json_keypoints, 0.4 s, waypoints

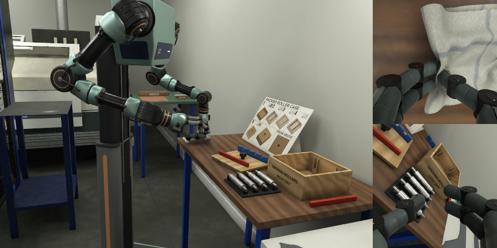R 328 -149 224, 84 41 -36, 51 -34 79, 22, tips 0 -20 145, 12 19 146, -12 19 146. L 241 391 44, -4 6 -100, -44 90 7, 0, tips 0 11 145, 12 -3 147, -12 -4 147. Base. Camera 476 -1208 525, -19 95 -24, 98 21 3
{"right": {"points": [227.5, -198.0, 267.7, 317.3, -141.5, 207.7, 338.7, -155.8, 241.2], "thumb": [0.0, -20.3, 145.2], "index": [11.5, 18.6, 146.1], "middle": [-11.5, 19.3, 146.3]}, "left": {"points": [246.0, 383.3, 164.2, 237.1, 399.8, 45.2, 245.8, 381.8, 43.7], "thumb": [0.0, 11.4, 145.1], "index": [11.5, -3.4, 147.1], "middle": [-11.5, -4.0, 146.6]}, "base": [0.0, 0.0, 0.000]}

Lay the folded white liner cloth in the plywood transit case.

{"right": {"points": [227.5, -197.8, 267.7, 317.3, -141.3, 207.8, 338.6, -155.5, 241.1], "thumb": [0.0, -20.5, 144.9], "index": [11.5, 18.5, 146.2], "middle": [-11.5, 19.4, 146.3]}, "left": {"points": [241.0, 400.9, 248.5, 233.1, 418.6, 129.7, 241.9, 400.7, 128.1], "thumb": [0.0, -5.0, 137.2], "index": [11.5, 10.8, 140.3], "middle": [-11.5, 9.2, 140.0]}, "base": [0.0, -0.1, 0.000]}
